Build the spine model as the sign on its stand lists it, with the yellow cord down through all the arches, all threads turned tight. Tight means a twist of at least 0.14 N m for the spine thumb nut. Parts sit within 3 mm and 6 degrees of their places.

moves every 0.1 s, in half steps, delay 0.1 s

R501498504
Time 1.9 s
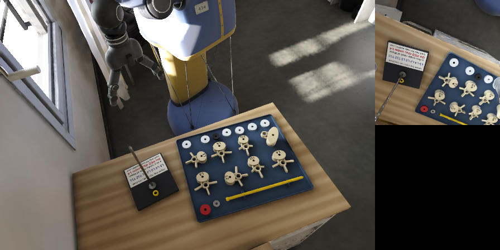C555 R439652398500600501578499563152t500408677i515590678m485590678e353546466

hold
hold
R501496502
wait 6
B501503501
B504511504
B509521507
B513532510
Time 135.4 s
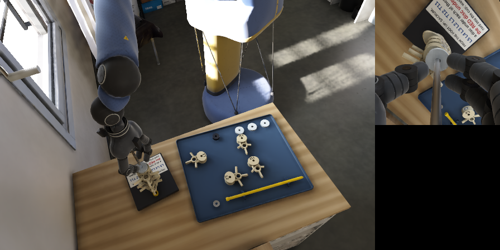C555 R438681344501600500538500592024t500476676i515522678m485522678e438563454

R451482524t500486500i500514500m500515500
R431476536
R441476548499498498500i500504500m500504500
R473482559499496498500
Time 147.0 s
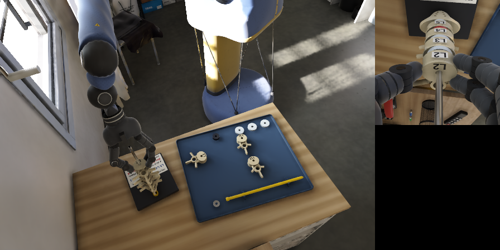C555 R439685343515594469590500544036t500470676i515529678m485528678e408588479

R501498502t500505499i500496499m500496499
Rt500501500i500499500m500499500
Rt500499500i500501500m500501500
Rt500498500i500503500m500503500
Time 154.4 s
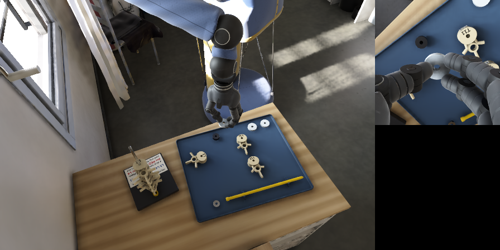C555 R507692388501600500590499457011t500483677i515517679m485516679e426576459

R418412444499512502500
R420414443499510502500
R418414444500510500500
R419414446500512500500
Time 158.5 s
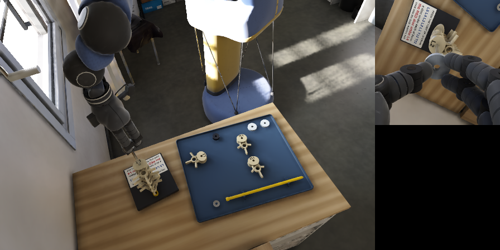C555 R439650343500600499573500432011t500483677i515517679m485516679e448551457

hold
hold
hold
hold
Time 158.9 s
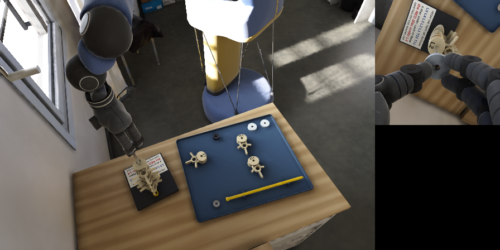C555 R439652343500600499573500432011t500483677i515517679m485516679e447551457

R502506506495500505500
R502514508490500509500
R502516508490500507500
R504514505493500504500
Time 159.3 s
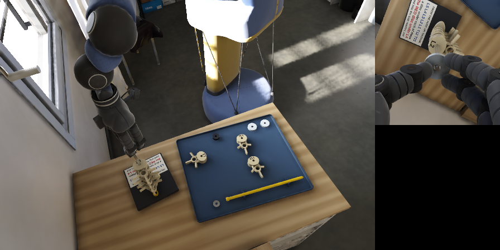C555 R439655343495600494573499432011t500483677i515517679m485516679e443552462

R503508503
R503502503
hold
hold
R499514502507500494500
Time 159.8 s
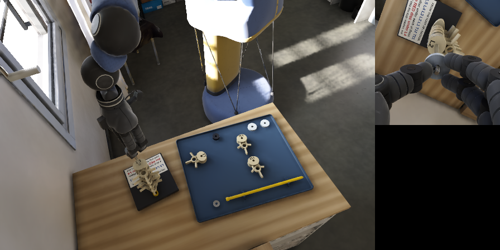C555 R439656343494600493573499432011t500483677i515517679m485516679e442553462

R496534499512500490500
R496558499509500493500
R498570501503500497500
R499566502501500498500
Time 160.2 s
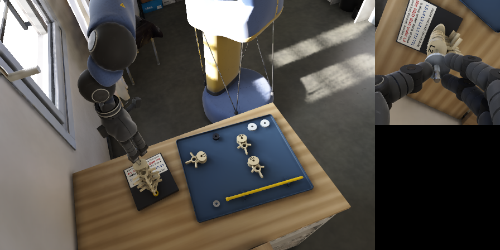C555 R439666343499600499573500432011t500483677i515517679m485516679e440560456

R499554504
R501536504e492524486
R501520502
R501508502
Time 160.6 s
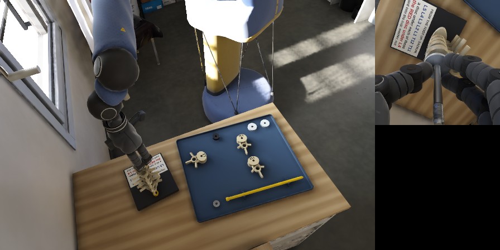C555 R439677343500600499573500432011t500483677i515517679m485516679e438564455

hold
hold
hold
Rt500512495i500489496m500490496
Rt500505497i500495497m500496497
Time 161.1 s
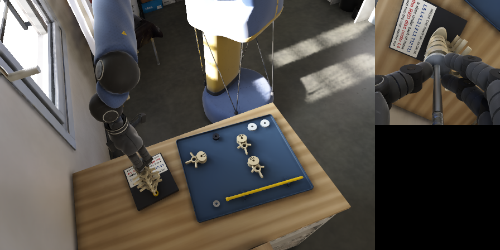C555 R439678343500600499573500432011t500483677i515517679m485516679e437564454

Rt500498499i500501499m500502499
Rt500495500i500504500m500505500
Rt500495501i500505501m500506501
Rt500496501m500504501
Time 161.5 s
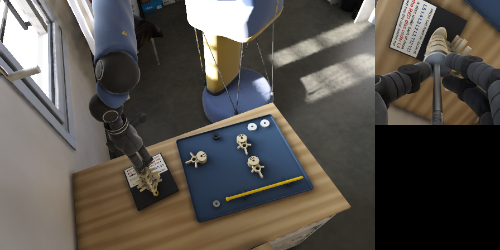C555 R439678343500600499573500432018t500479676i515520678m485520678e437564454

R508492512t500492500i500508500m500508500
R523486529t500485500i500515500m500515500
R542482548
R562480568500502500500
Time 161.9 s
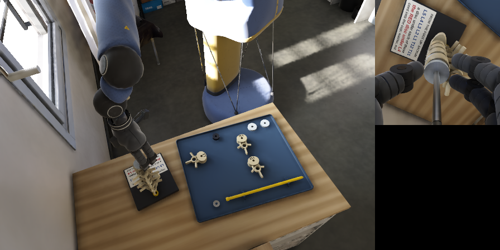C555 R444677348500600499573500432044t500466677i515533679m485532678e435562459

R572500571500508500500
R574540558502518499500
R577576545501526498500e473548487
R579596538501528498500
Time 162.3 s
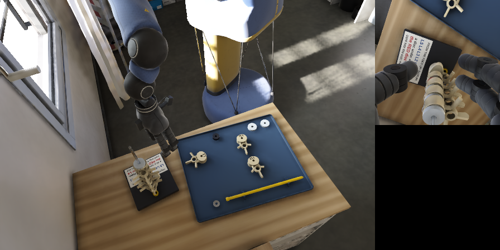C555 R461685361499600499564499423050t500463677i515536679m485536678e429566464

R580600540502530499500
R582598542501532498500
R577592539501530498500
R568584535499526498500
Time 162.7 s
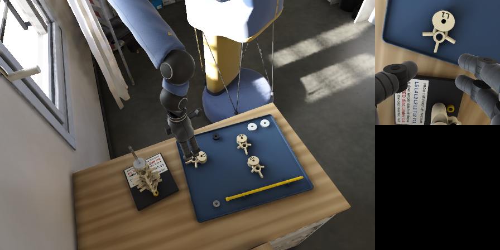C555 R478707369499600500545500411050t500463677i515536679m485536678e425579457

R556568530499520498500
R539544522500514500500
R522522513500508500500
R508506506499504498500
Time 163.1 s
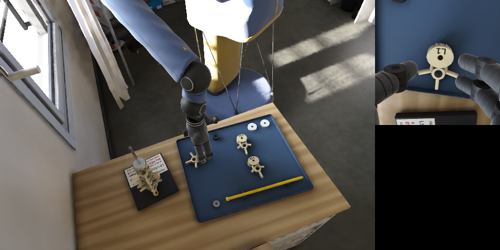C555 R487718374499600500534500406050t500463677i515536679m485536678e425587452

hold
hold
hold
R500520500
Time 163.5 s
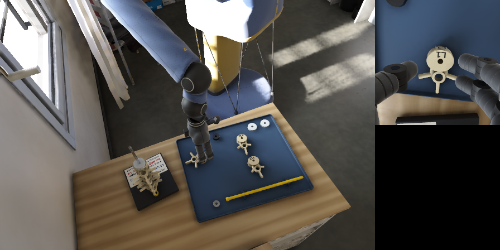C555 R487719374500600500533500406050t500463677i515536679m485536678e424587452

R500544500
R500550500500502500500
R498538501
R501520502500500500500
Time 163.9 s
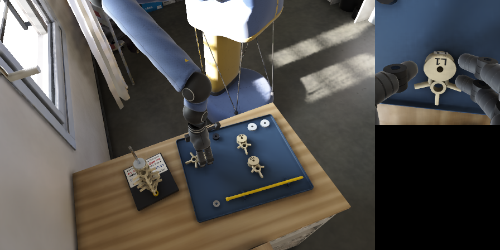C555 R487729374500600500532500405050t500463677i515536679m485536678e425592449

hold
hold
Rt500505500i500495500m500495500
Ri500494500
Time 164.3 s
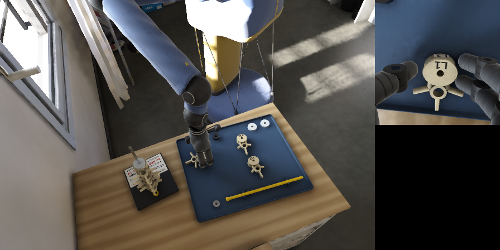C555 R487730374500600500533500405049t500464677i515535679m485535678e425592448

Rt500505500i500494500m500495500
Rt500505500i500494500m500495500
Rt500505500i500494500m500495500
Rt500505500i500494500m500495500
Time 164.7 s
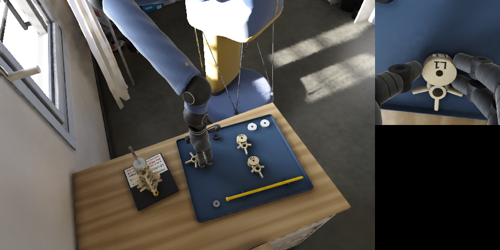C555 R487730374500600500533500405036t500470677i515528679m485529678e425592448

Rt500503499i500497499m500498499
Rt500509497i500493498m500494498
Rt500515495i500489496m500489497
Rt500516494i500488495m500488496
Rt500516495i500487496m500487496
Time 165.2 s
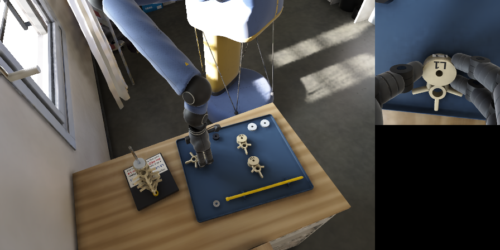C555 R487730374500600500533500405033t500471676i515527678m485528678e425592448

hold
hold
R501476502
R499450502500498500500
